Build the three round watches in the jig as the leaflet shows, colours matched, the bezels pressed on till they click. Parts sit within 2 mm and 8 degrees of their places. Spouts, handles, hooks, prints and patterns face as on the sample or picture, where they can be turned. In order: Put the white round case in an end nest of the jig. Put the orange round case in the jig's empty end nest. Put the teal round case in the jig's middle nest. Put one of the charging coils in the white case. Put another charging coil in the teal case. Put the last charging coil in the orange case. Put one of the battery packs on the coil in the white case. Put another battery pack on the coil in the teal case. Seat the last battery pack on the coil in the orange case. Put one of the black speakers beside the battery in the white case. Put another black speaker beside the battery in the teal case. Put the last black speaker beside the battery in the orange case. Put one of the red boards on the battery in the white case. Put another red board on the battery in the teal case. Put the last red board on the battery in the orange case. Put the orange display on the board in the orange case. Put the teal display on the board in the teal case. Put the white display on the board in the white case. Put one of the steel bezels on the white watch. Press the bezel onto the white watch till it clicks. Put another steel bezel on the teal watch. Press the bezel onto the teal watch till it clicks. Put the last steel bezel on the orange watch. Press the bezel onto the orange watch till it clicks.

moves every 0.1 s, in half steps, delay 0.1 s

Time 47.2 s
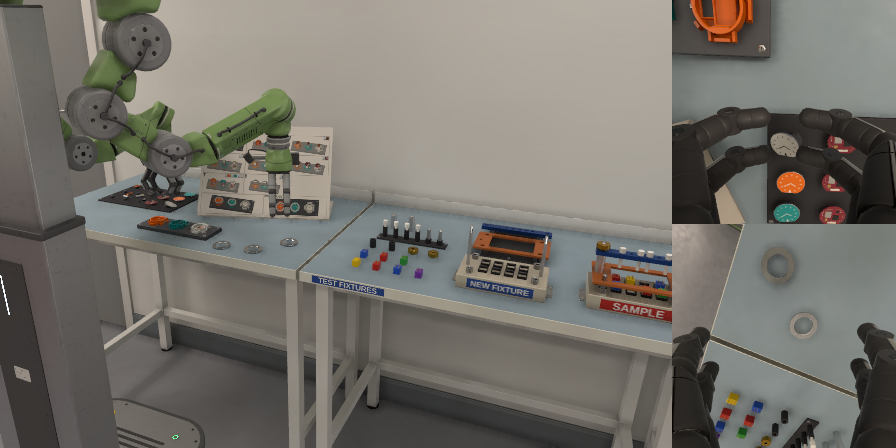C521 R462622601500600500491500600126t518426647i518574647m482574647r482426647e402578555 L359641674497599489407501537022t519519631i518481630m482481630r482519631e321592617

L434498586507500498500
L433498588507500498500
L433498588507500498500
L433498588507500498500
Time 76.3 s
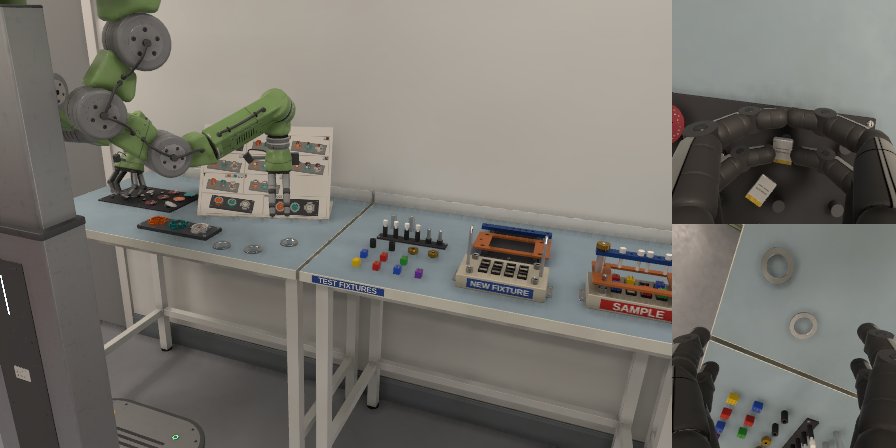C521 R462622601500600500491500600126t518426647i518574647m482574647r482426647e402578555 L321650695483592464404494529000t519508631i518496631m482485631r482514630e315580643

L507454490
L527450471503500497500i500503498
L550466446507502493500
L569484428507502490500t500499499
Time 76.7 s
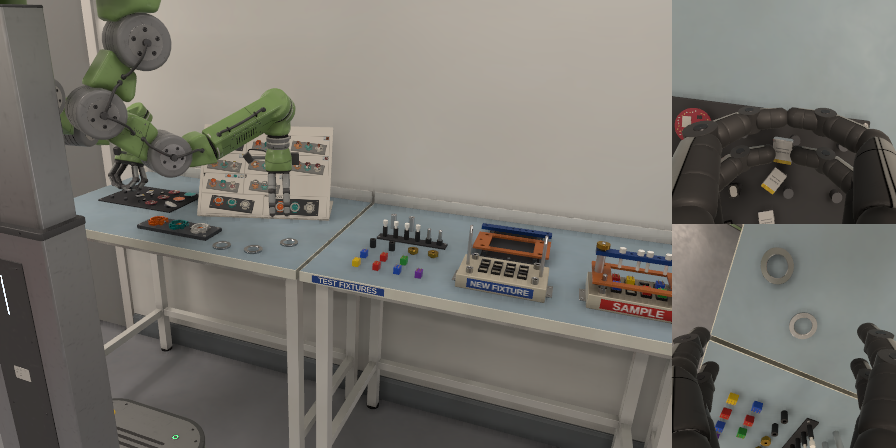C521 R461622601500600500491500600126t518426647i518574647m482574647r482426647e402578555 L326642690486593467404496529000t519508631i518496631m482485631r482514630e316583636

L576492421505502488500
L578498419505502488500
L578500422507502487500i500502498
L578500422507502487500
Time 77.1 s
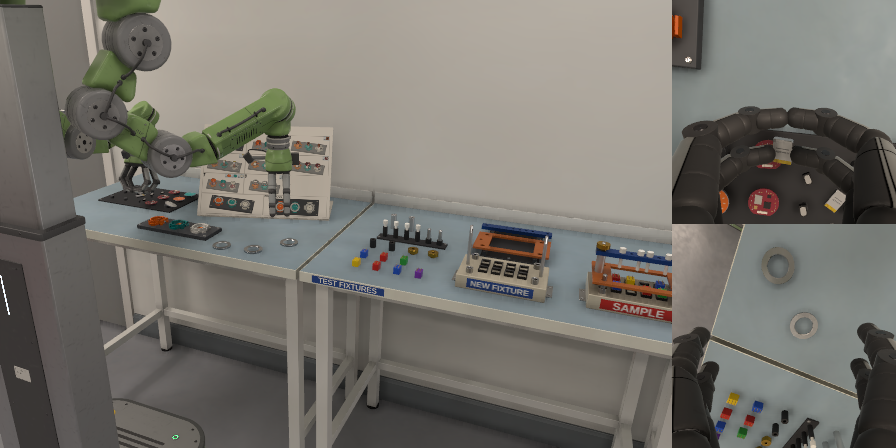C521 R462622601500600500491500600126t518426647i518574647m482574647r482426647e402578555 L341642676491595471405501531000t519509631i518496630m482485631r482514630e317587624

L578500422507502487500
L576500421505502488500
L576500421505502488500
L576500421507502487500
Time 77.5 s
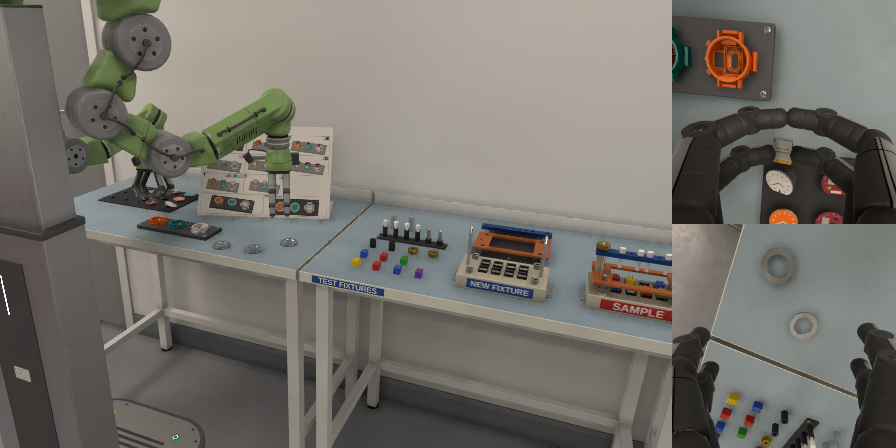C521 R462622601500600500491500600126t518426647i518574647m482574647r482426647e402578556 L360642658500597477406507533000t519508630i518495630m482485631r482514630e318594609

L578500422507502487500
L578500422507502487500
L578500422507502487500
L578500422507502487500
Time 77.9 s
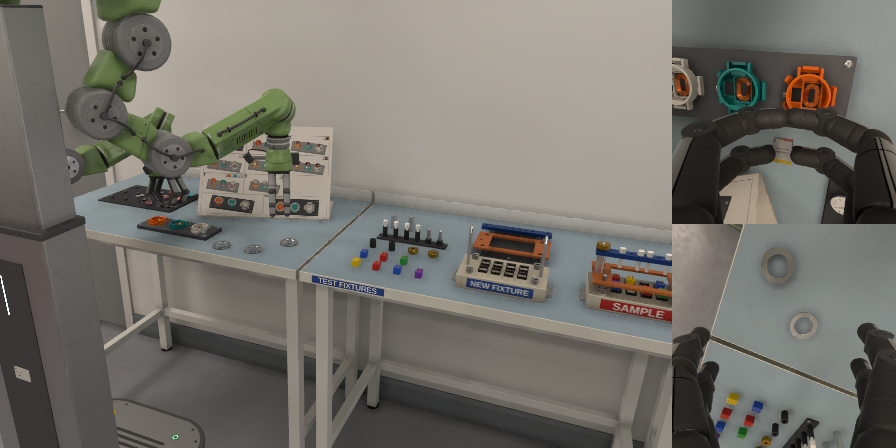C521 R462622601500600500491500600126t518426647i518574647m482574647r482426647e402578556 L375642644507598482407513535000t519508630i518495630m482485631r482514630e318597603

L576498423507502487500
L573498424508502486500
L572500425508502486500
L554514444
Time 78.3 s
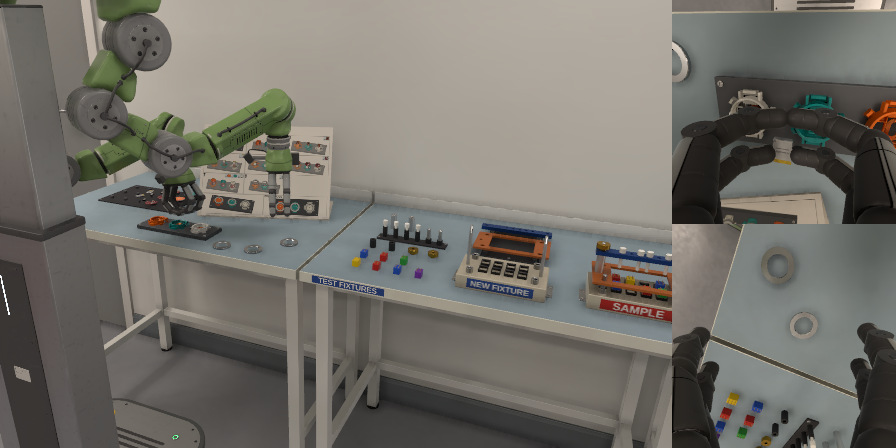C521 R462622601500600500491500600126t518426647i518574647m482574647r482426647e402578556 L393642627516598489409519537000t519508630i518495630m482485631r482514630e319599596

L531526469501500493500
L511522488
L500510497
hold
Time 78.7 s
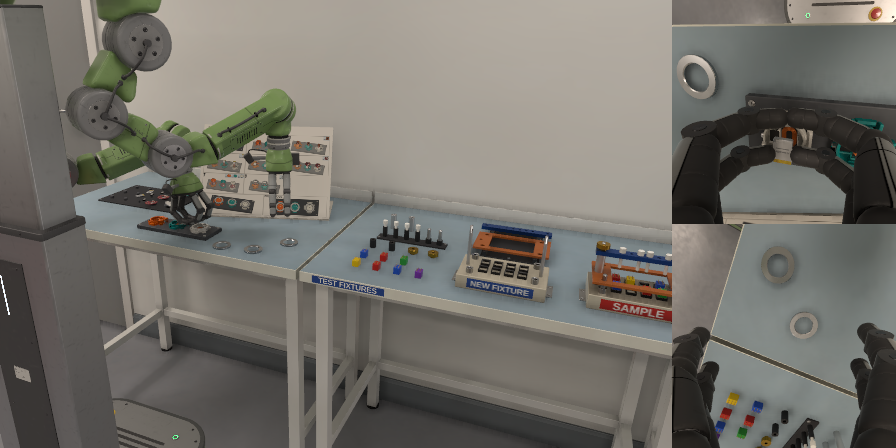C521 R462622601500600500491500600126t518426647i518574647m482574647r482426647e402578556 L398646623518598489410521537000t519508630i518495630m482485631r482514630e319600595

hold
hold
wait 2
L499500501
hold
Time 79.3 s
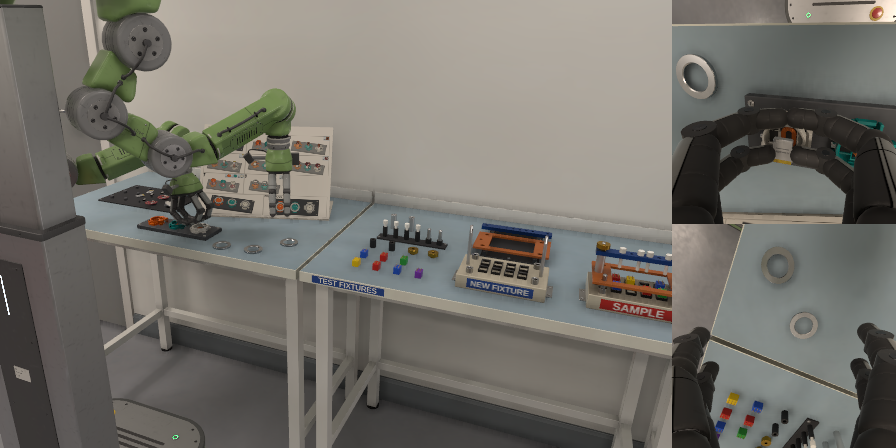C521 R462622601500600500491500600126t518426647i518574647m482574647r482426647e402578556 L398646623519598489410521537000t519508630i518495630m482485631r482514630e319600595

hold
hold
L496506499501500499500
L496512499500498497500
L497510500
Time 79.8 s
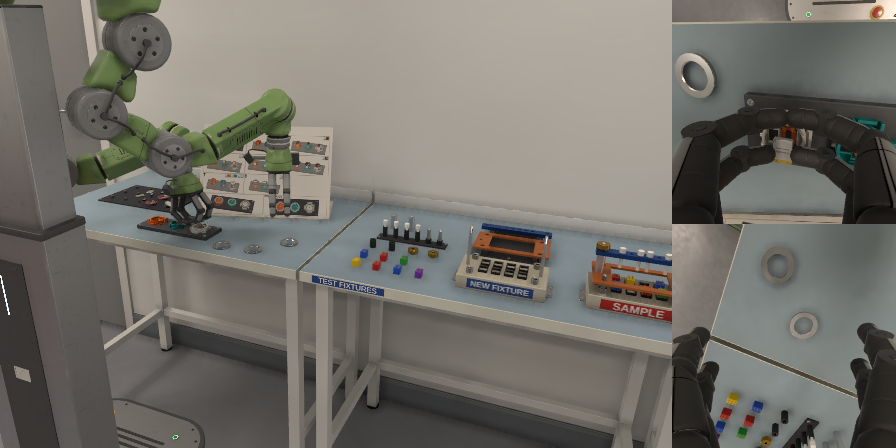C521 R462622601500600500491500600126t518426647i518574647m482574647r482426647e402578556 L398647623519598489410522537000t519508630i518495630m482485631r482514630e318600595

hold
hold
hold
Lt500500499i500501499m500503498r500498499
Lt500506500i500493500m500499499r500502500
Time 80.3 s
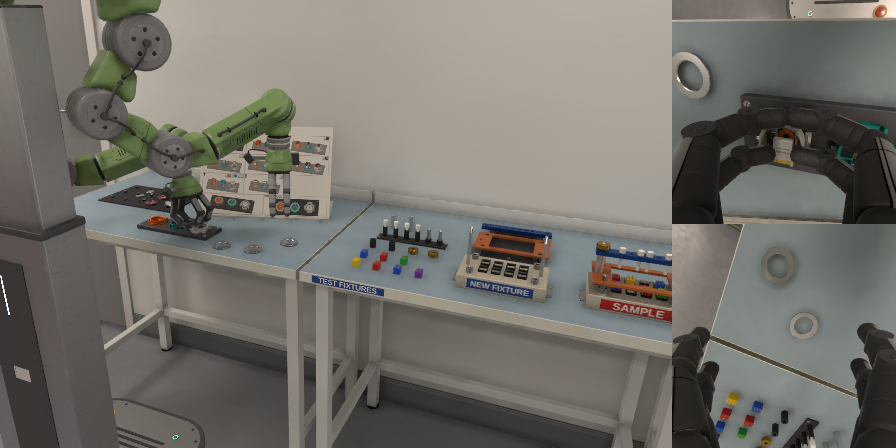C521 R462622601500600500491500600126t518426647i518574647m482574647r482426647e402578556 L398648623520597489410522537000t519508630i518495630m482485631r482514630e318600595

Lt500512502i500485501m500495500r500506501
Lt500512501i500484501m500494500r500507501
hold
hold
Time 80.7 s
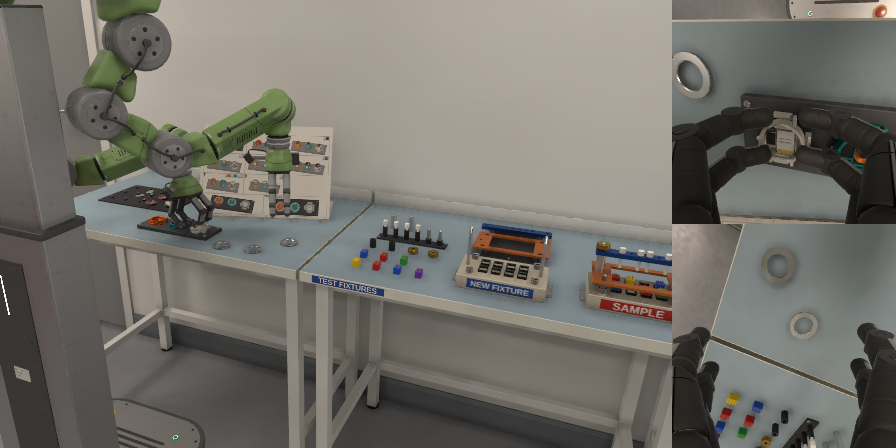C521 R462622601500600500491500600126t518426647i518574647m482574647r482426647e402578556 L398648623520597489410522537025t519521631i518480631m482480631r482520631e318600595

hold
Lt500499500i500500499
Li500501500
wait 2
L492476506t500499499i500501499m500502499r500498499
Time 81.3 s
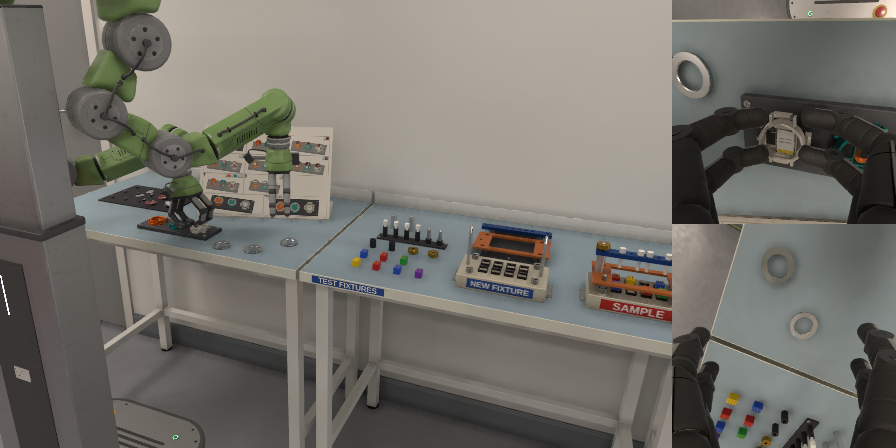C521 R462622601500600500491500600126t518426647i518574647m482574647r482426647e402578556 L398648623520597489410522537025t519521631i518479631m482479631r482521631e318600595

L485456519501500499500t500497498i500505498m500505498r500494497
L471462546506496500500t500499499i500502499m500502499r500498499
L453484571511494502500t500498499i500504499m500504499r500496499
L444496587513492504500t500501501i500498501m500498501r500502501
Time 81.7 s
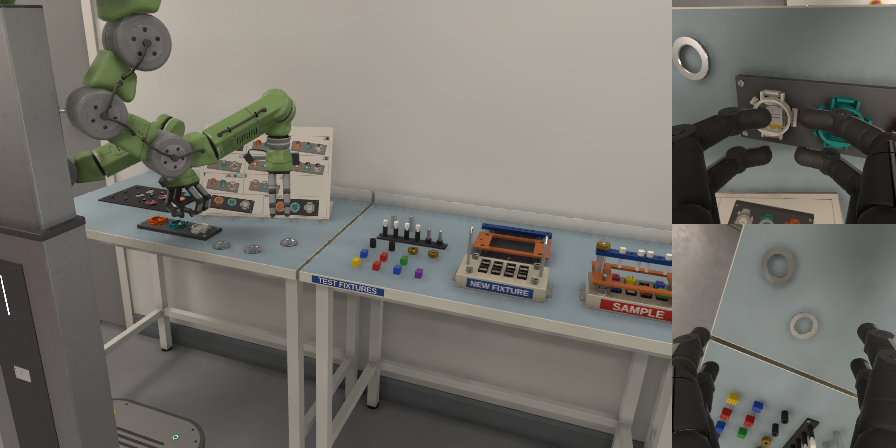C521 R462622601500600500491500600126t518426647i518574647m482574647r482426647e402578556 L394642630520598492409522536021t519519630i518482629m482482629r482517629e318600596

L443500591513492504500r500502501
L441500593513492504500
L443500591513492504500
L441500593513492504500
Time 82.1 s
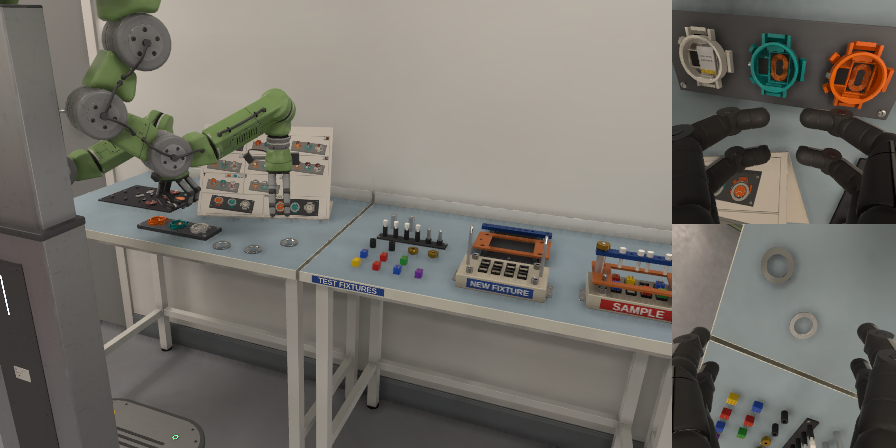C521 R462622601500600500491500600126t518426647i518574647m482574647r482426647e402578556 L381642649518598502407517532023t519520630i518481630m482481630r482519630e315600598

L443500591513492504500
L443498591514492502500
L443498591514492502500
L443500591514492505500
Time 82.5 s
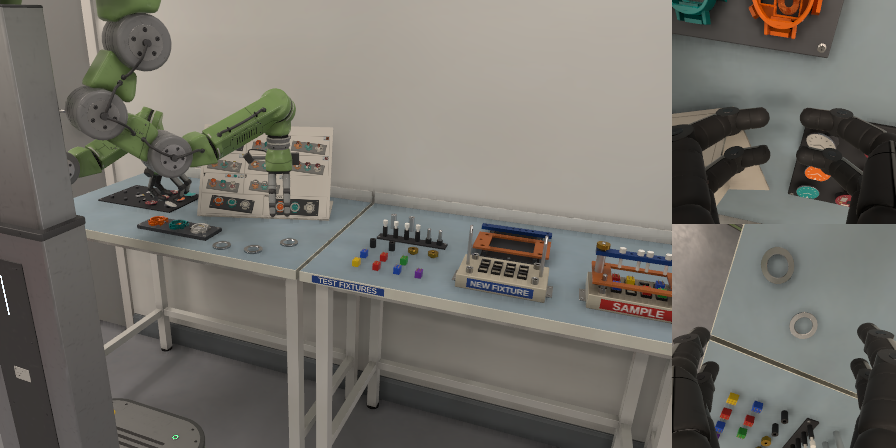C521 R462622601500600500491500600126t518426647i518574647m482574647r482426647e402578556 L369642669516598511405513528023t519520631i518480630m482481630r482519630e314599602

L443500591514492505500
L444498593514492502500
L444498593514492502500
L444500590513492504500
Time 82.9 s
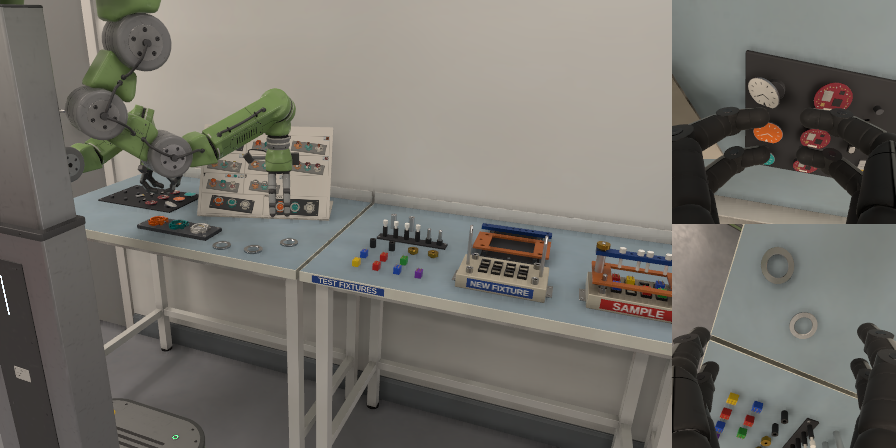C521 R462622601500600500491500600126t518426647i518574647m482574647r482426647e402578556 L357642689513597521403508524023t519520631i518480630m482481630r482519630e314598608

L444500590513492504500
L443498591514492502500
L443498591514492502500
L445502588516492504500
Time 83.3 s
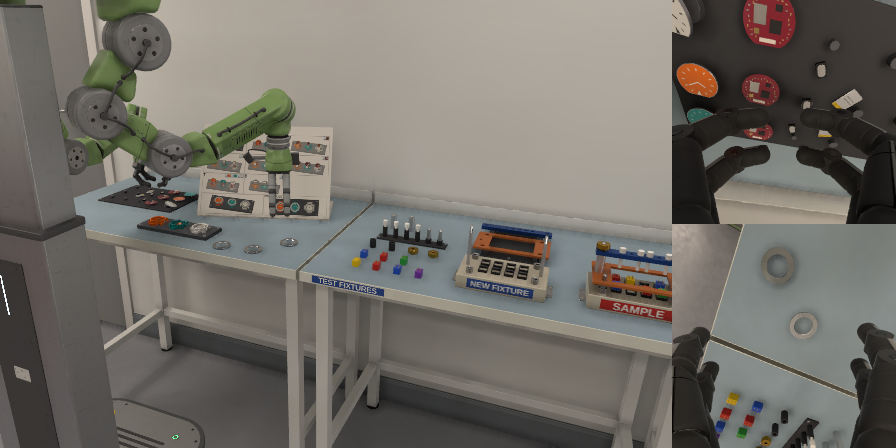C521 R462622601500600500491500600126t518426647i518574647m482574647r482426647e402578555 L345642708510595530402504519023t519520631i518480630m482481630r482519630e314596617

L451506583513492504500
L467520556509496502500
L483532528
L495526506
